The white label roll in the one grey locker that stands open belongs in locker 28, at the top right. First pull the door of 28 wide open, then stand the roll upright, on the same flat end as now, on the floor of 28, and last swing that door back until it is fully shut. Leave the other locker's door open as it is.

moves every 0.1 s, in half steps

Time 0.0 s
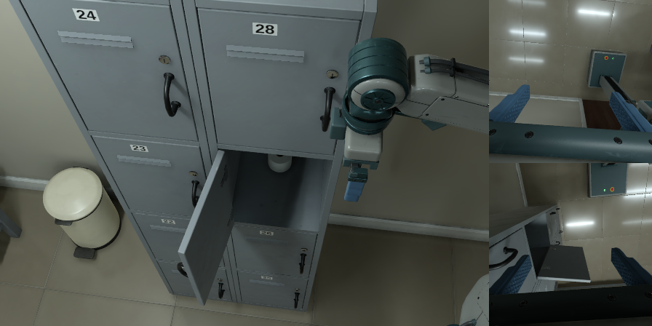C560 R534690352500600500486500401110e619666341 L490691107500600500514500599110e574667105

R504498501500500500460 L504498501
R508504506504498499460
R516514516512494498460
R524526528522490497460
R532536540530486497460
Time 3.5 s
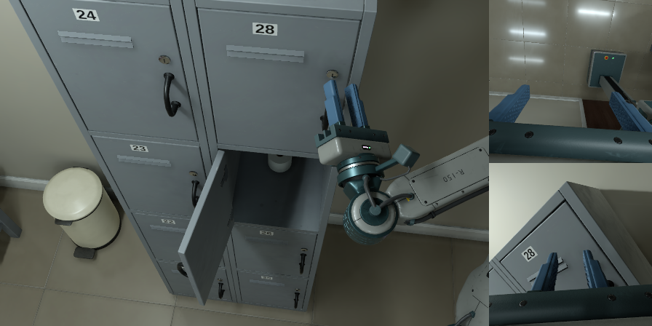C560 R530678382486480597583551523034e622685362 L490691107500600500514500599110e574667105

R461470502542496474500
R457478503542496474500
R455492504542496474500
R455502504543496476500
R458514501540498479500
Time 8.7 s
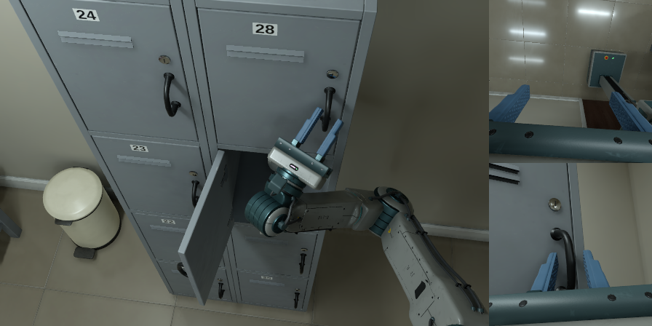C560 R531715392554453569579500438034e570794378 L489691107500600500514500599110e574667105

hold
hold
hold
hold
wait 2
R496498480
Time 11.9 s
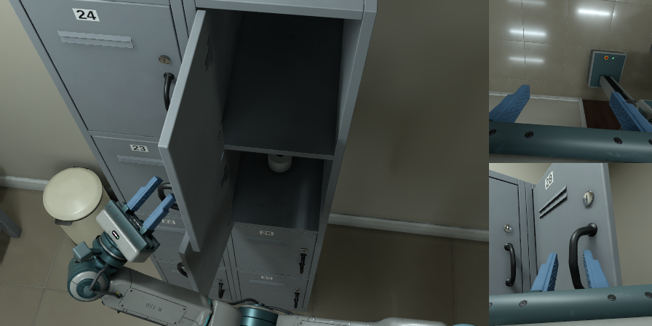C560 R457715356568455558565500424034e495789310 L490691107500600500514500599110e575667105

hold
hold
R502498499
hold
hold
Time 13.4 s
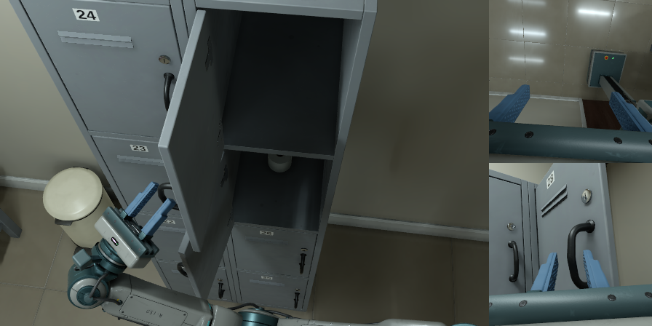C560 R455718354565454561568500427034e495790308 L490691107500600500514500599110e575668105

R469576441502482499500
R480594431498482501500
R498606429497484503500
R524612431495488504500
R548614439494492506500
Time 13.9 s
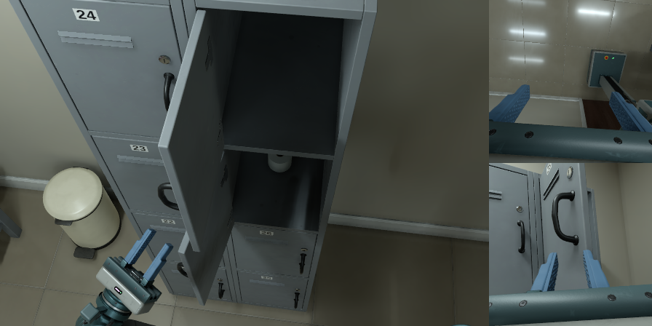C560 R453738339558456568576500435034e500803295 L489691106500600500514500599110e575668105

R567614447490496509500
R579614458488498510500
R586614475488498510500
R588614493488496510503
R586614514487494511500
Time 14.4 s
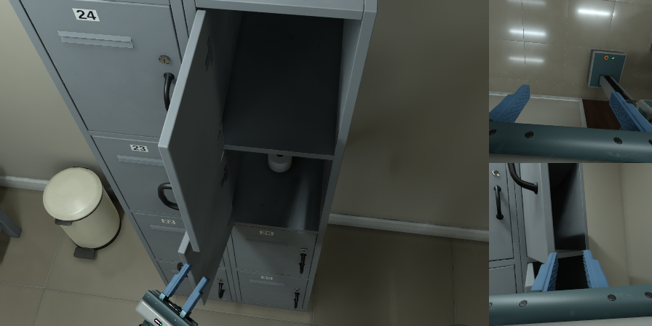C560 R469762332558465573578500438034e515821284 L490691107500600500514500599110e575667105

R586614532487492511513
R581612550487490511500
R577608564487488511509
R572602576487486511500
R568598583486484509510
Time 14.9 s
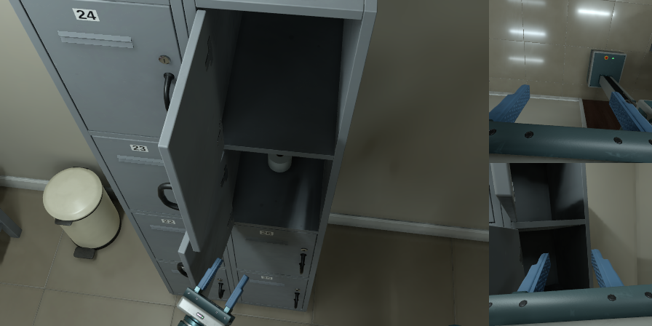C560 R484784343554476581583500445065e534836287 L490691107500600500514500599110e575667105

R564596589486482509500
R561596592486482509509
R556596596486484509500
R552596599484484509510
R545598601484486509500
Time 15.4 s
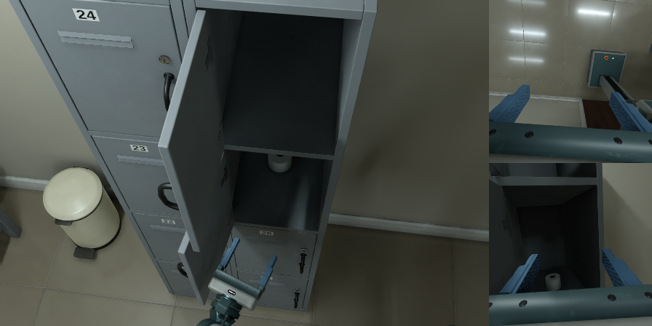C560 R495802360546485588589500454085e553844302 L490691107500600500514500599110e575667105

R539598603482486508508
R533600603480486509500
R529600604480486509500
R523602604478488509500
R517600606478490509500
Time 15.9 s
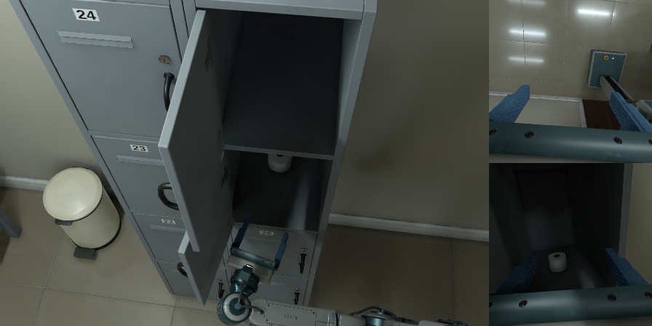C560 R502825384536501593593500464093e569843320 L490691107500600500514500599110e575667105

R509600608476490510500
R505598609475490508500
R505594609475490508500
R506590611477492507500
R512584616479492507500
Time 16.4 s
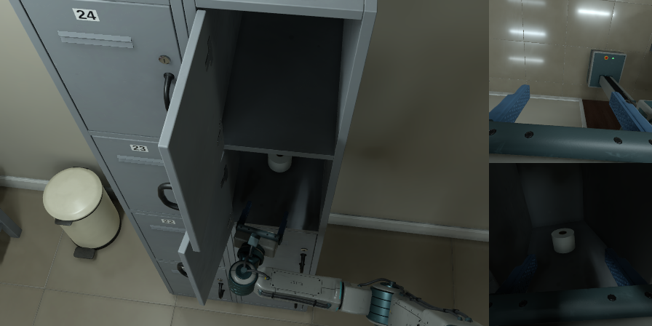C560 R502843404531516594595500469093e575837335 L489691107500600500514500599110e574667105

R515578619481494506500
R518566616485494505500
R520552609487496506500
R518534591
R517522572
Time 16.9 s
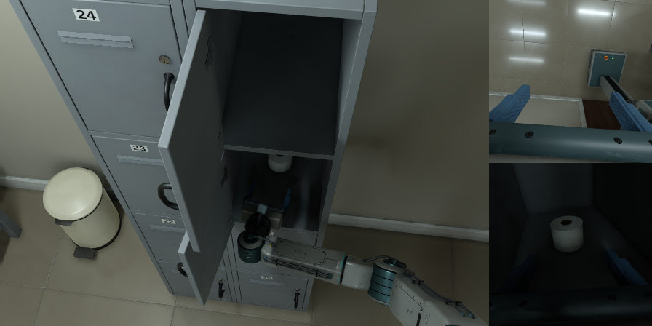C560 R506857429527527592596500472093e576830347 L490691107500600500514500599110e575667105

R511510543498498501500
hold
R504498505
hold
hold
hold
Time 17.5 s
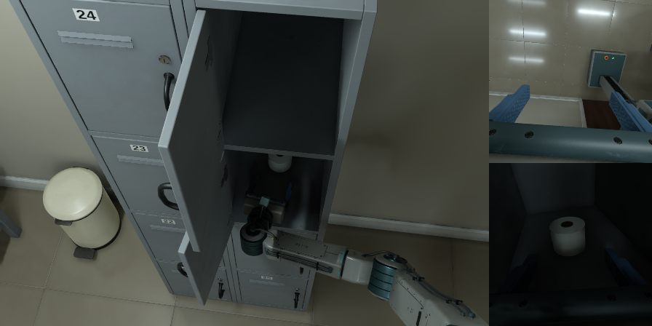C560 R507858433526527592596500472093e576829350 L490691107500600500514500599110e575667105

hold
hold
R499498498
R499498496
hold
hold
R502496499
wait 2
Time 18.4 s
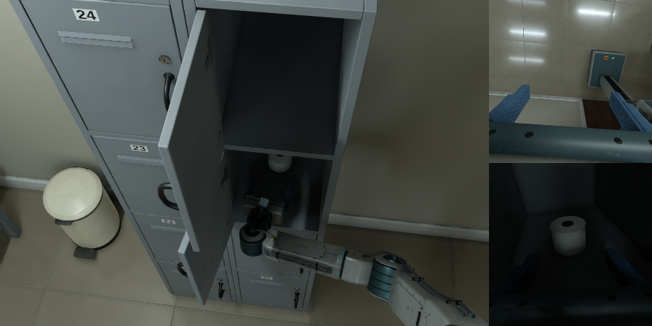C560 R507858432526527593596500473093e576829349 L490691107500600500514500599110e575667105

R507502521
R510506543
R517512574500502500500
R523518593500504500500
R529520604500506500500
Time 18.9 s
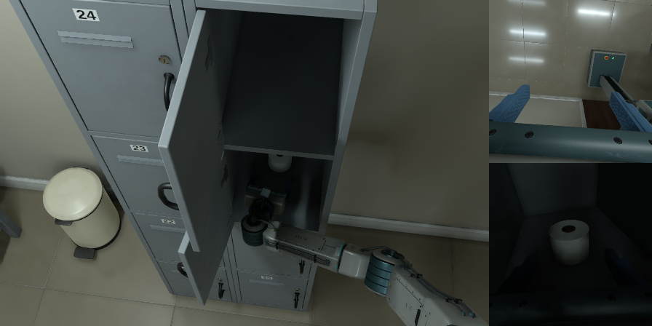C560 R509860442527527592596500472093e573826353 L490691107500600500514500599110e575667105

R531518604500506500500
R530514587498506501500
R526508567498506501500
R517504541
hold
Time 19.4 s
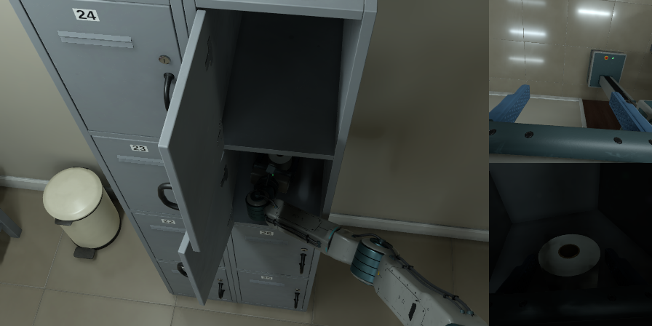C560 R513864458531528591595500468093e565820357 L489691108500600500514500599110e575667105

hold
R502496499500500500460
R501496497500500500460
R502496499500500500460
hold
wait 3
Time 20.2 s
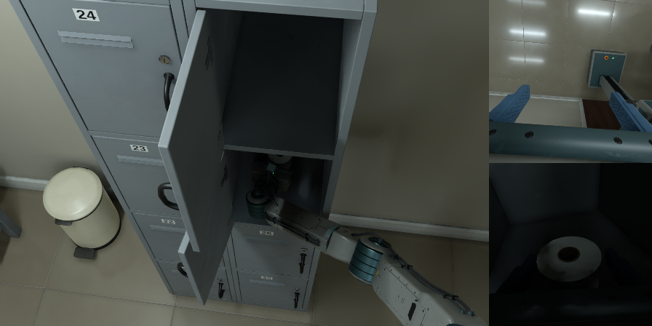C560 R514864460532528591594500467093e565820357 L490691107500600500514500599110e575667105

hold
R501498497501500502460
R501498497500500500460
R501498497500500500490
R501498497500500500490
R502498499501500502490
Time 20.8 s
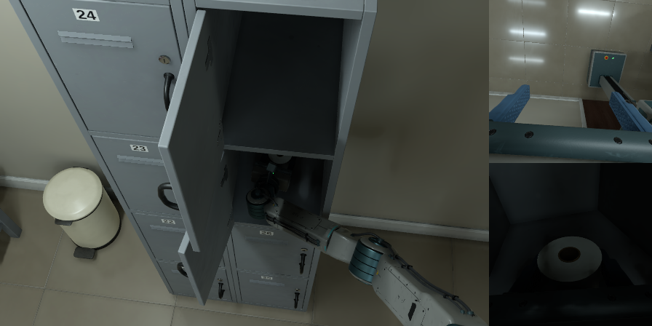C560 R514864460532528591594499467071e565820357 L490691107500600500514500599110e575667105

hold
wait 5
R501484496
R499470492
R496460487
R496460482
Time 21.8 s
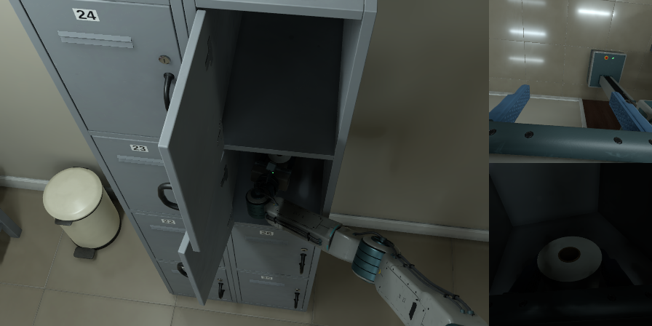C560 R514862459531528591595500467071e567820358 L489691107500600500514500599110e575667105

R497470484
hold
hold
hold
hold
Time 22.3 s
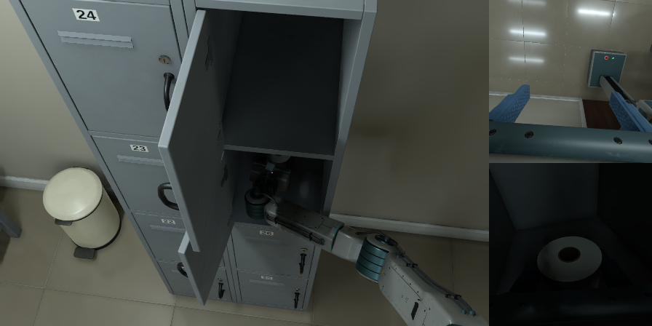C560 R513857457531528591595500467071e569820359 L490691107500600500514500599110e575667105

R497494476500498500500
R491490451502496499500
R483484419502494499500
R476476398504492499500
R471466381504488499500
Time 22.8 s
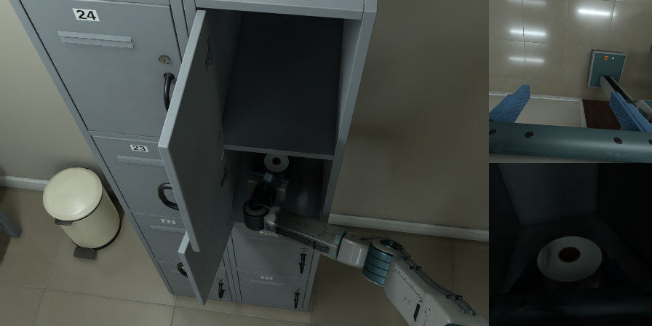C560 R510856447529527592595500470071e574823356 L490691108500600500514500599110e575667105

R468458374506486498500
R468446372508482498500
R469436376511480496500
R468424380514476498500
R468414386516474499500
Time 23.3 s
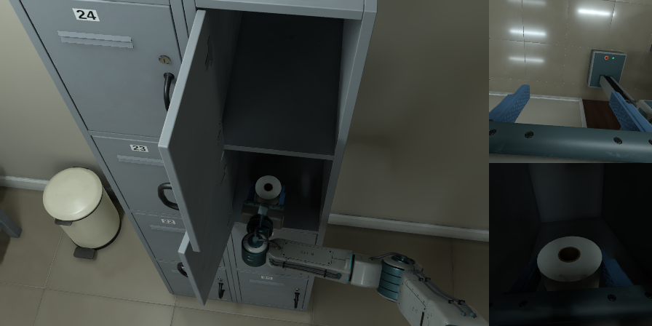C560 R503846422517522596599500483071e582830348 L489691107500600500514500599110e574667105

R468404393518470498500
R470394398519468500500
R470386407521464500500
R473378414523462501500
R473372422526460502500
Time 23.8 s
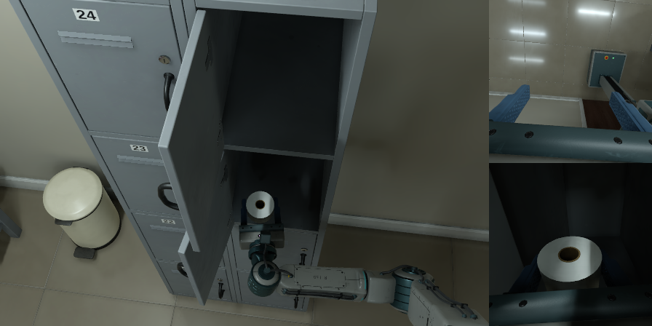C560 R496825401494509599600500506071e589834343 L489691107500600500514500599110e574667105

R477366428527460504500
R477362434527460506500
R478360438525460507500
R479358442523462507500
R482358445521462508500
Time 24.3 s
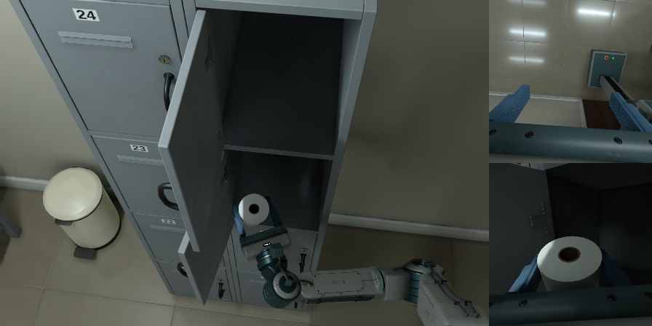C560 R491798387467492594594500533071e595830348 L490691107500600500514500599110e574667105

R487356452517466507500
R491356459513470506500
R497356471505478503500
R503358484500486500500
R512366505489498493500
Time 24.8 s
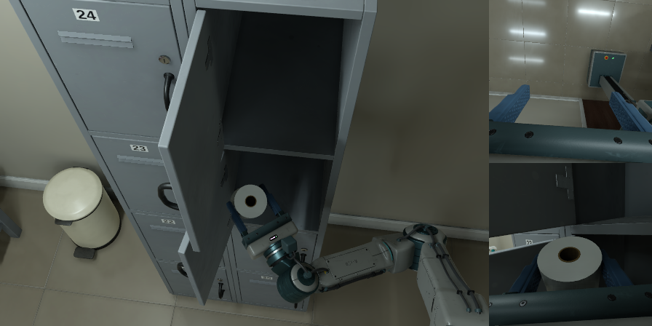C560 R489770380450484585586500551071e593813366 L490691107500600500514500599110e574667105

R520380523480510490500
R527402540472520486500
R531426551470526484500
R531442559468530485500
R533450569466532486500
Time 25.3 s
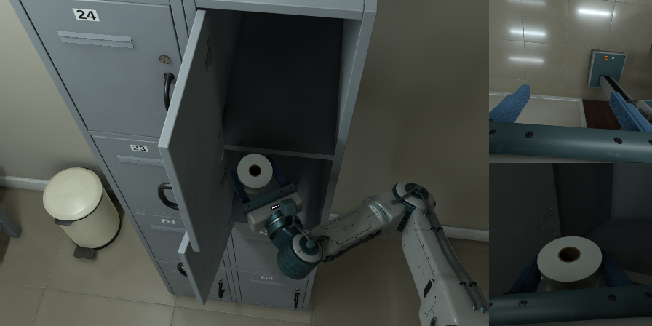C560 R493752386458501591591500542071e582792380 L489691107500600500514500599110e574667105

R529458583465532488500
R523464600467530489500
R511482614475524493500
R500498624482516495500
R491518623
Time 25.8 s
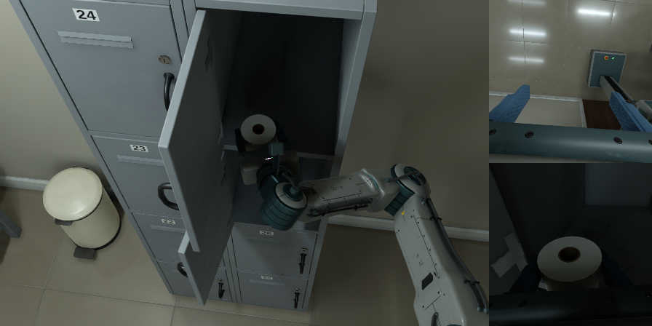C560 R496745408479526594598500522071e578779385 L489691107500600500514500599110e575667105

R486530614
R486538588
R488540562
R492538534
R496532514
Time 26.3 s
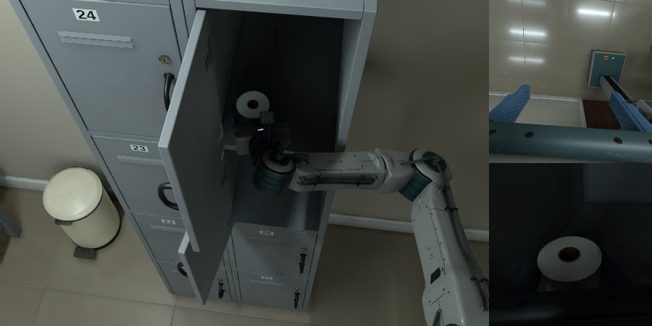C560 R493753426481528594598500520071e587770388 L490691108500600500514500599110e575667105

R500520500
hold
hold
hold
hold
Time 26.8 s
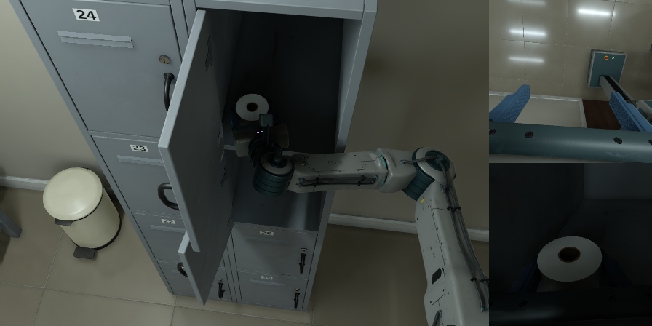C560 R493756426480528594598500521071e589769388 L490691107500600500514500599110e574667105

R502498499
hold
hold
R502498499501500502522
hold
hold
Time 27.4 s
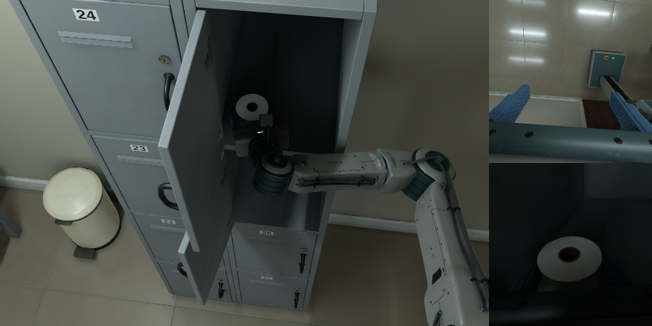C560 R493756426480528594598500521071e588770388 L490691107500600500514500599110e574667105

hold
R502500499500500500500
hold
hold
hold
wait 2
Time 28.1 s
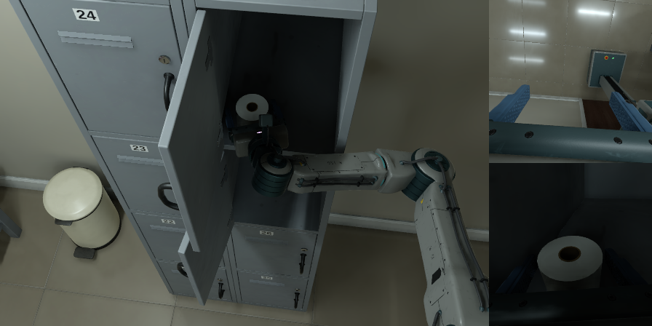C560 R493756426480528594598500521093e588770388 L490691107500600500514500599110e574667105

R506496498
R506496498
hold
hold
hold
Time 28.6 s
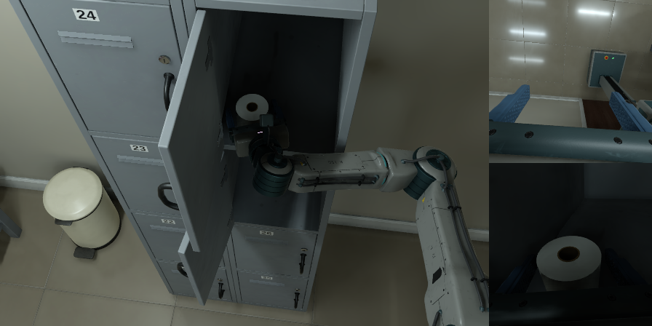C560 R493756426480528594598500521093e589769388 L490691107500600500514500599110e574667105

R509492476503500501500
R514486451507502502500
R520480418516506503500
R524474398525512505500
R523472388533516506500
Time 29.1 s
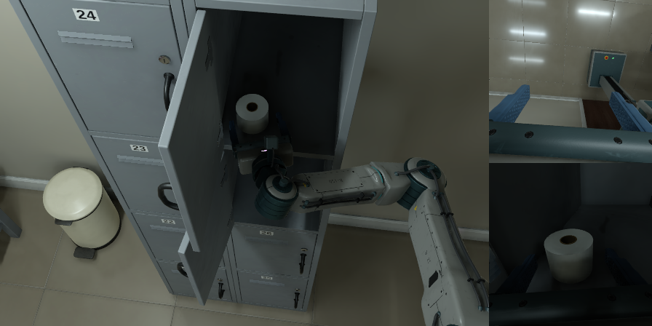C560 R495753416482521596598500519093e585777386 L490691107500600500514500599110e574667105

R525470387540518506500
R524470390542520506500
R527470393545522504492
R528470397545524504500
R529470399547524502484
